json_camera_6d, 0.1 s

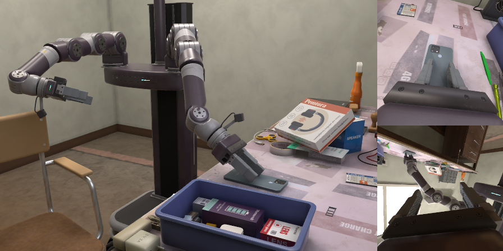R -347 -94 1219, 97 23 9, -11 8 99, 94. L 181 129 982, 69 66 -29, -55 22 -81, 37. Camera 423, -1 -96 -28
{"right": {"position": [-0.347, -0.094, 1.219], "rotation": [-0.221, 0.970, -0.106, -0.113, 0.082, 0.990], "gripper": 0.094}, "left": {"position": [0.181, 0.129, 0.982], "rotation": [0.469, -0.715, -0.519, -0.549, 0.224, -0.805], "gripper": 0.037}}

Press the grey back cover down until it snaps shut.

{"right": {"position": [-0.346, -0.093, 1.218], "rotation": [-0.223, 0.969, -0.103, -0.114, 0.079, 0.990], "gripper": 0.094}, "left": {"position": [0.181, 0.139, 0.986], "rotation": [0.477, -0.706, -0.523, -0.549, 0.225, -0.805], "gripper": 0.037}}
